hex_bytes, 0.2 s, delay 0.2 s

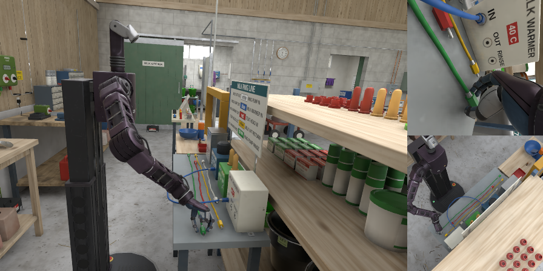R 28 567 804, 14 87 -47, 99 -9 12, 28, tips 12 19 104, 20 60 105, 6 59 105, -8 33 56, -18 33 50. Base. Camera 1431, 1 24 97, 100 -6 0

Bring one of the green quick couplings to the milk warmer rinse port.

800800800800800800C558018477FF8007D98008097BE806800800800800800800800800800
